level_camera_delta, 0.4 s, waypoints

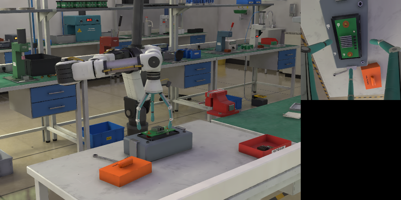R 10 535 1771, 0 100 1, 7 1 -100, 133, tips 0 -72 199, 63 37 200, -64 37 200. Base. Camera 671, 0 23 97, 100 1 0

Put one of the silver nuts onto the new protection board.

R488507460500580500462t500521500i482489500m516490500 B500500500
